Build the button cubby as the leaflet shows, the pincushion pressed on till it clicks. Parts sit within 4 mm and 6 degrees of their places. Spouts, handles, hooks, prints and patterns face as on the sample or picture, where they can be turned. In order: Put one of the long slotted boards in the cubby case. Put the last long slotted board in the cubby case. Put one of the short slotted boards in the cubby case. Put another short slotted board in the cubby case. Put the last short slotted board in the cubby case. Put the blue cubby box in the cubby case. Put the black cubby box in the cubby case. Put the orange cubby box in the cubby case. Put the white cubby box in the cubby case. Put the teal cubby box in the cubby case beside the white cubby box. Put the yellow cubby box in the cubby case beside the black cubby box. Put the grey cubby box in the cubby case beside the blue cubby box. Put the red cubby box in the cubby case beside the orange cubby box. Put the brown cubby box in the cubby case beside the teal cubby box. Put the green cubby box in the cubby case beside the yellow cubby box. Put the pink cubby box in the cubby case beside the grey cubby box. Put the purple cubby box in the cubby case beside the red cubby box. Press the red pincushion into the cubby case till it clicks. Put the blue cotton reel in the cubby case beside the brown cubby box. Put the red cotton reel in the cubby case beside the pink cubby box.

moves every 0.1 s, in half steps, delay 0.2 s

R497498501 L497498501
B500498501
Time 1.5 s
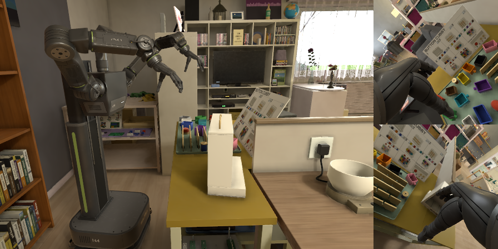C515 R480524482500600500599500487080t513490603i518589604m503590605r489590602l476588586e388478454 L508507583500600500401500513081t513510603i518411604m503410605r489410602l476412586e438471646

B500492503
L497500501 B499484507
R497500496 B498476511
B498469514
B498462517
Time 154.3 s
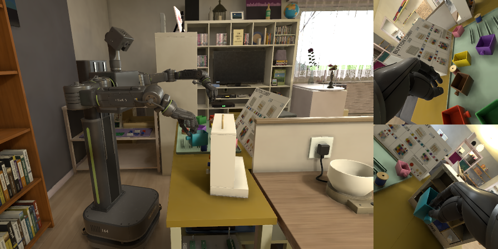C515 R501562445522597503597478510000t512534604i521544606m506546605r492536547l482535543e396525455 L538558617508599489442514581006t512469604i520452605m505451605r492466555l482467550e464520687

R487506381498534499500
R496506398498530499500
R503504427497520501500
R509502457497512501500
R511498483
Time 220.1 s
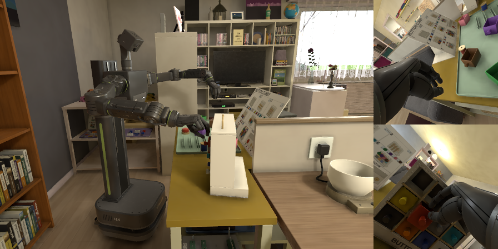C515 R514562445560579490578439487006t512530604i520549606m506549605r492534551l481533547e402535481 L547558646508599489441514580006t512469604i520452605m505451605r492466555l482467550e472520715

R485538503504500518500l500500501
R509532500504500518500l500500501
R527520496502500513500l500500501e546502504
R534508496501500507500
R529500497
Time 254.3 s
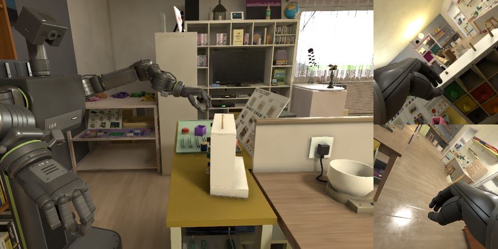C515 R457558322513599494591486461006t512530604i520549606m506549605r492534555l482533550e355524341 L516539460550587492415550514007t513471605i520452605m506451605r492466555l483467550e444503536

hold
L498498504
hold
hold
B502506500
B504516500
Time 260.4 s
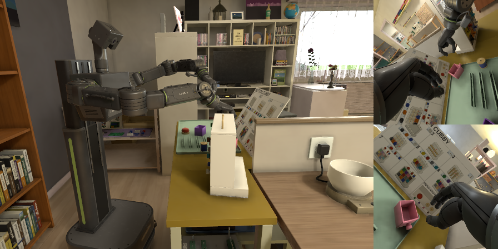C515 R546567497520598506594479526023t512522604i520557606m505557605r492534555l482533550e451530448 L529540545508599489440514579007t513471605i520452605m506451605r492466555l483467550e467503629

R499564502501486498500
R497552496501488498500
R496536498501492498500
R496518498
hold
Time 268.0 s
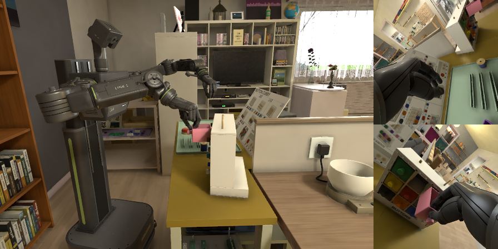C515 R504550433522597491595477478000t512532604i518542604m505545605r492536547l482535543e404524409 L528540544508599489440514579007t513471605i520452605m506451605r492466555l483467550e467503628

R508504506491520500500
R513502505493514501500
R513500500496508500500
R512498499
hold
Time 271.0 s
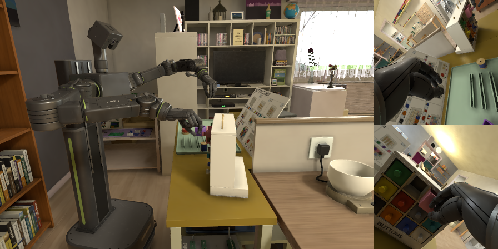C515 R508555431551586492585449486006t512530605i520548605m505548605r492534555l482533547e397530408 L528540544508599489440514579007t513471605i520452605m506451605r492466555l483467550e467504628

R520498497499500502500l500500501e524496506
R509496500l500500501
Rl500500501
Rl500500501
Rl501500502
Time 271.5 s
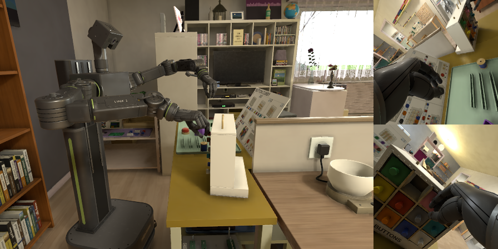C515 R513555431549587492586451486006t512530605i520548605m505548605r492534555l482533548e401529409 L528540544508599489440514579007t513471605i520452605m506451605r492466555l483467550e467504628

hold
R497498501 L496500503500502500500t500502499i500497500m499498500
R492492502 L495512509498510499500
R484484505501500503500 L493526517498520499500t500502500
R475466512504504514500 L489552533496538498500
R468450517506506526500 L484574546496556500500
R468438526508510540500 L480592558494568499500
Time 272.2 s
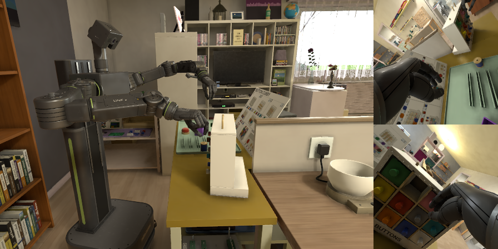C515 R511553431547588492587453485006t512530605i520548605m505548605r492534556l483533550e400528408 L528545547507599487449515585012t512473604i520449605m505449605r492466555l483467550e467508631

R471436532510512549500 L479598561494574499500
R477444531509510546500 L480602562492578498500
R482458525506506535500 L481602560494578499500
R489476512503502520500 L480600558494576499500e521552473
L479592552494570499500
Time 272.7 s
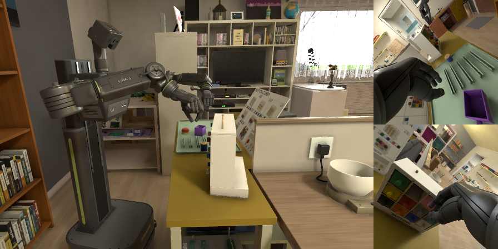C515 R504542437518598496595482476006t512530605i520548605m505548605r492534556l483533550e408520411 L523566560499598481501519598012t512473605i520449605m505449605r492466555l483467550e467525634

R496496500 L483572541495556497500
L488550530496540498500
L493526517500522500500
L496510507502510501500
hold
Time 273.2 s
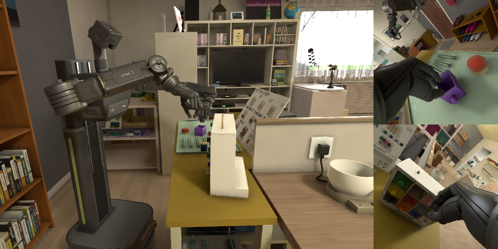C515 R504540438514599497596486476006t512530605i520548605m505548605r492534556l483533550e409519411 L520581568491597478538523590012t512473605i520449605m505449605r492466555l483467550e470532629

hold
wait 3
R498500499500502500500
hold
hold
hold
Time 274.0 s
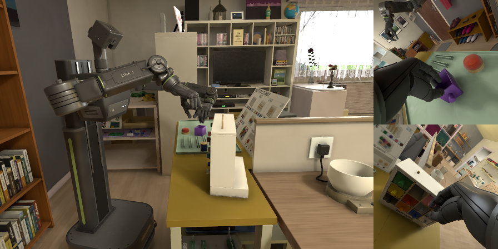C515 R504540438514599497596486475006t512530605i520548605m505548605r492534556l483533550e409519411 L520582568491597479540523589012t512473605i520449605m505449605r492466555l483467550e471533628

L497506501
L497514501
L497522501
L497528501
L497526501
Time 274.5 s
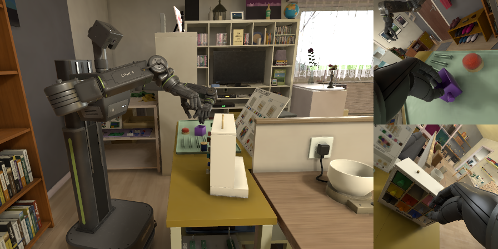C515 R504540438514599497596486475006t512530605i520548605m505548605r492534556l483533550e409519411 L520583568491597479540523589012t512473605i520449605m505449605r492466555l483467550e471533628

L497520501
L497512501
hold
hold
R500500500 Lt500497500i500502500m500502500
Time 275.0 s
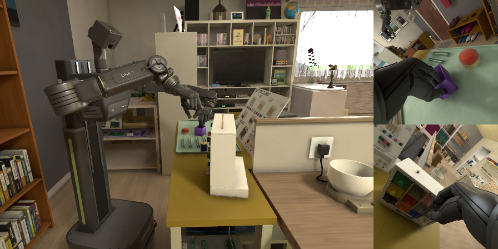C515 R504540438514599497596486475006t512530605i520548605m505548605r492534556l483533550e409519411 L520588569491597479540523589011t512472604i520449605m505449605r492466555l483467550e471535627

L498504499500502500500t500495500i500504500m500504500
Li500504500
Lt500496500i500505500m500504500
Lt500496500i500505500m500504500
Lt500502500i500505500m500504500
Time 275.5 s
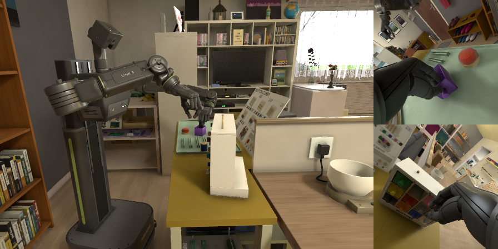C515 R504541437514599497596486475006t512530605i520548605m505548605r492534556l483533550e410519411 L520588569491597480541522589002t513467604i520452605m505452605r492466555l483467550e471536627

L497498501t500498499i500501499m500501499
Lt501492497i499503498m500502498r500500499l500500499
Lt502486495i499504498m500503498r500500497l500500498
Li499505498m500505498
Li499506498l501500498
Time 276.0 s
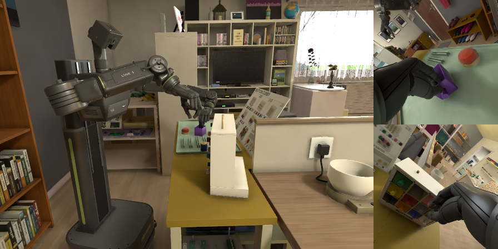C515 R504541437514599497596486475006t512530605i520548605m505548605r492534556l483533550e410519411 L520588569491597480541522589000t513466604i520454605m505454605r492466554l482467549e471536627

Lt501489496i498507497m500506497r499500498l501500498
L497496501r499500498
L497490501r500500498l500500498
L497478501
L498460499i499506498r500500498l500500498
L496444498e500474504
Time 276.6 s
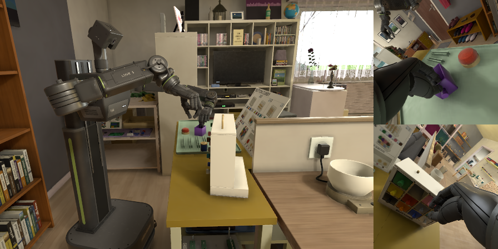C515 R504540437514599497596486475006t512530605i520548605m505548605r492534556l483533550e409519411 L520588569491597480541522589000t513465604i520454605m506454605r492466551l483467546e471535627

L490434493e498466508
L482434483r500499498l500499499
L462442466
L446452448
L433460434
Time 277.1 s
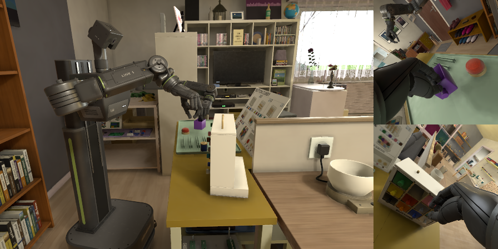C515 R504541438514599497596486475006t512530605i520548605m505548605r492534556l483533550e409519411 L519576567491597480541522589000t513465604i520454605m506454605r492466549l482467544e470530629

L430468431
L442476444r500499499l500499499
L457482461
L477490479
L489496492
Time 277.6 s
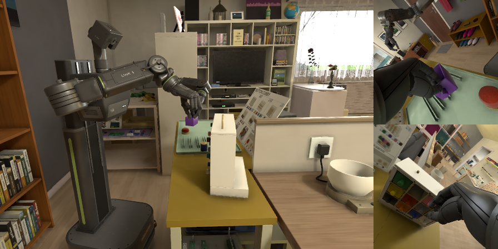C515 R504540437514599497596486475006t512530605i520548605m505548605r492534556l483533550e410519411 L506568555491598480541522589000t513465604i520454605m506454605r492465548l482466544e468527633

hold
hold
hold
hold
R497490501
R497478501
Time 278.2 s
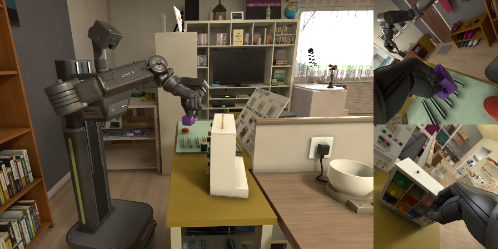C515 R504541437514599497596486475006t512530605i520548605m505548605r492534556l483533550e410519411 L503567552491597480541522589000t513465604i520454605m506454605r492464547l482465543e468527633

R497462501e509482505
R497450501e506470506
R499452502e508470506
R499464502e506476506
R498478499e504484505
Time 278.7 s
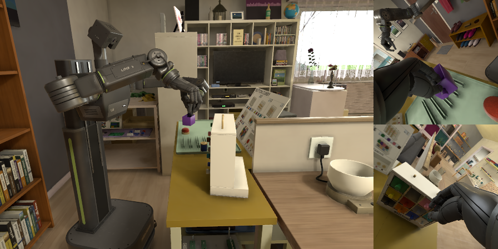C515 R504534437514599497596486475006t512530605i520548605m505548605r492534556l483533550e410517412 L503567552491597480541522589000t513465604i520454605m506454605r492464547l482465543e468527633

hold
L498498499
R497498501
hold
hold
B500496502
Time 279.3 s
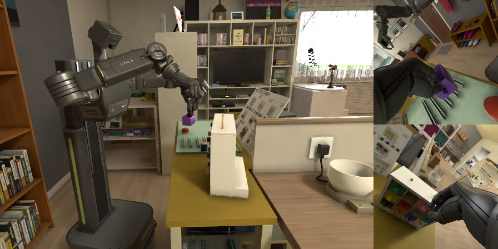C515 R504530437514599497596486475006t512530605i520548605m505548605r492534556l483533550e410513412 L503567552491597480541522589000t513465604i520454605m506454605r492464547l482465543e468527633

B499489507
B498480512
B497471517
B497463521
B497456525
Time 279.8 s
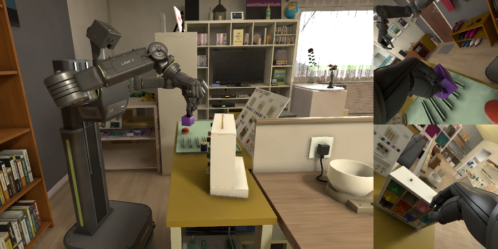C515 R505530436514599497596486477006t512530605i520548605m505548605r492534556l483533550e411513409 L501567550491597479538523590000t513465604i520454605m506454605r492464547l482465543e465527630

B497450529
B497444533
B496439536
B496435538
B496432540
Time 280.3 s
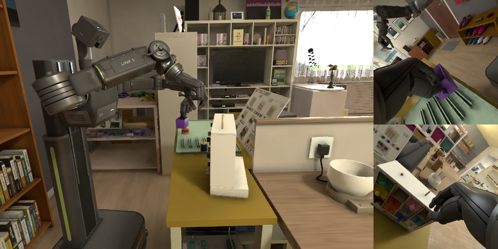C515 R508530424514599498598486488006t512530605i520548605m505548605r492534556l483533550e417513390 L493567538493597478529523593000t513465604i520454605m506454605r492464547l482465543e449527615

B496430541
B496428542
Lt502489496m499506497 B496428542
B496428542
B496430541
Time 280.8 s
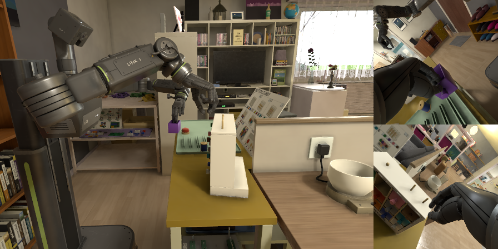C515 R515530407514599501599486504006t512530605i520548605m505548605r492534556l483533550e433513356 L482567517497597478513523597000t513465604i520454605m506454605r492464547l482465543e424527583

B497433540
B497437537
B496442534
B496447531
B497453528
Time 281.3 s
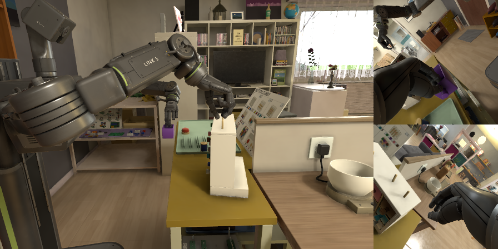C515 R524531395514599503598486517006t512530605i520548605m505548605r492534556l483533550e447513336 L476567499500597478500522597000t513465604i520454605m505454605r492464547l482465543e411527561

B497460524
B497468519
B498475514
B499483510
B500492505
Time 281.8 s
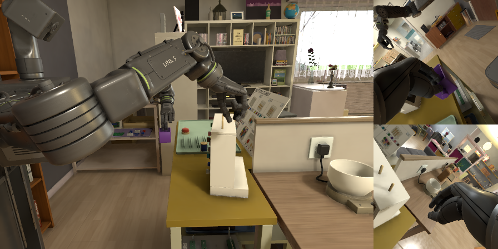C515 R530531388514599504596486526006t512530605i520548605m505548605r492534556l483533550e460513321 L473567487502597478491522597000t513465604i520454605m505454605r492464547l482465543e402527541

hold
hold
hold
hold
hold
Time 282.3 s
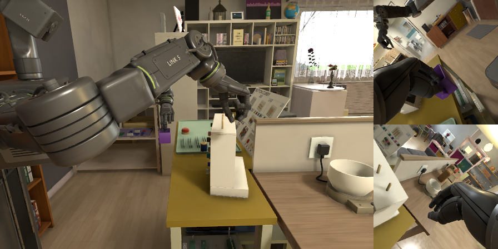C515 R531530388514599504595486527006t512530605i520548605m505548605r492534556l483533550e463513318 L473567486502597477490523597000t513465604i520454605m505454605r492464547l482465543e401527537

hold
hold
L505494491504492500500
L511490479512484504500
L526482460522470505500
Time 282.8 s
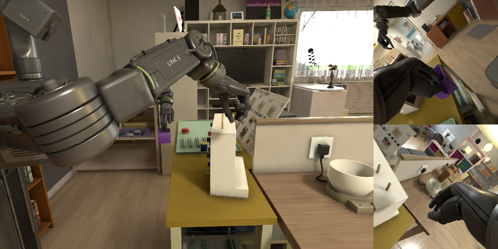C515 R531530387514599504595486527006t512530605i520548605m505548605r492534556l483533550e463513318 L473567486502597478490522597000t513465604i520454605m505454605r492464547l482465543e401527537

L537476445529456509500
L549468431533444511500
L554464425530436512500e563426459
L559462420521432507500e566420449
L561460419511430501500
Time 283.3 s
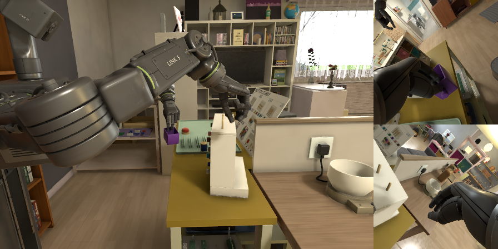C515 R531530387514599504595486527006t512530605i520548605m505548605r492534556l483533550e463513318 L480563476499600497461502592000t513465604i520454605m505454605r492464547l482465543e407520535

L560460421499430493500
L558462422491430486500
L553464426485432476500
L550466432482436470500
L546472441483440468500
